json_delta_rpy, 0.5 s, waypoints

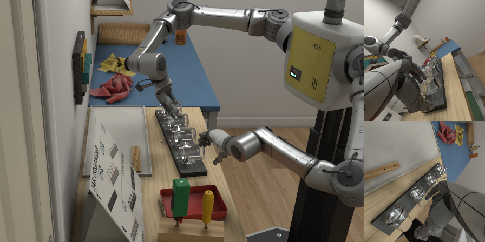R 520 -221 190, -41 48 -78, -23 -88 -42, 56, tips 11 2 134, 16 101 136, 7 47 80, -11 44 71. L 453 -38 119, 3 -47 -88, -5 88 -47, 61, tips 12 -12 135, 25 -90 136, 7 -89 136, -11 -90 132. Camera 1207 1177 968, -41 -79 -46, -90 43 6

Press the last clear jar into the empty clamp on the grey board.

{"right": {"position": {"x": -1.9, "y": -2.4, "z": 6.8}, "rotation": {"roll": 0.0, "pitch": 0.5, "yaw": 0.1}, "thumb": {"thumb_x": -0.3, "thumb_y": -0.7, "thumb_z": -0.1}, "index": {"index_x": -0.1, "index_y": 0.2, "index_z": 0.0}, "middle": {"middle_x": 0.0, "middle_y": 0.1, "middle_z": 0.5}, "ring": {"ring_x": 0.0, "ring_y": -0.1, "ring_z": -0.5}}, "left": {"position": {"x": -8.1, "y": 22.2, "z": 29.2}, "rotation": {"roll": 0.0, "pitch": 0.3, "yaw": -0.2}, "grip": 0.67, "thumb": {"thumb_x": -0.5, "thumb_y": 4.5, "thumb_z": -0.7}, "index": {"index_x": -0.2, "index_y": -3.1, "index_z": -0.3}, "middle": {"middle_x": 0.0, "middle_y": -5.5, "middle_z": -0.2}, "ring": {"ring_x": 0.0, "ring_y": -3.8, "ring_z": 0.1}}}
